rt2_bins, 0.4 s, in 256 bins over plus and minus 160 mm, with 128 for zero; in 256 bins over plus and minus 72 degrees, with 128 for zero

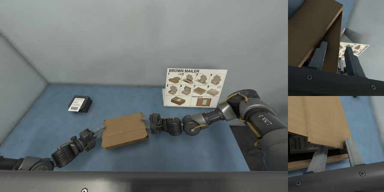R 420 9 109, 35 79 -51, 73 11 67, 37. L 367 246 113, 72 -58 -38, 41 -7 91, 37. Base. Head 0 52. Camera 125 1 753, 62 0 -79, 0 -100 0

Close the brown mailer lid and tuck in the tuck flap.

0 128 128 128 128 128 128 172 121 152 130 126 129 125 171 128 128 128 128 128
